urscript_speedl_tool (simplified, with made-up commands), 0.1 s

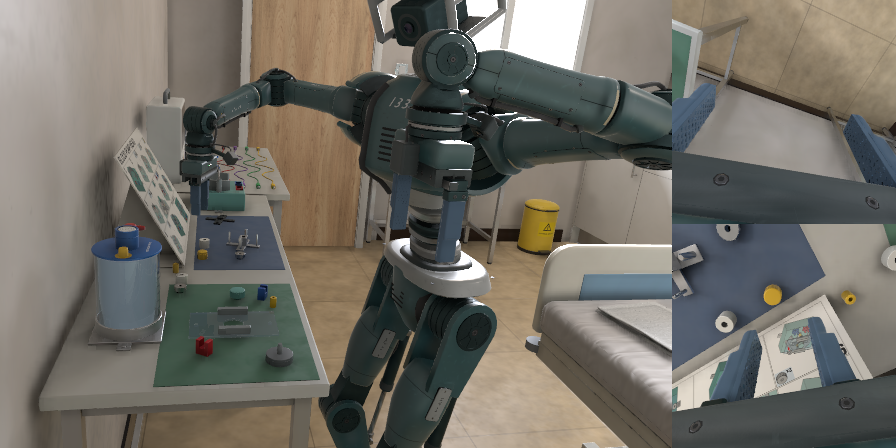R -296 408 1348, 1 100 0, -14 0 -99, 41. L 121 217 675, 0 100 -1, 35 -1 -94, 110. Base. Camera 544, 2 30 95, 100 -8 0

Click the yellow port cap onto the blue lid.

right: speedl(in_tool([0.009, -0.047, 0.190, 0.02, -0.03, 0.07]), a=5)
right: rq_move(160)
left: speedl(in_tool([0.000, 0.000, 0.000, 0.00, 0.00, 0.00]), a=5)
left: rq_move(0)
set_base([0.000, 0.000, 0.00])
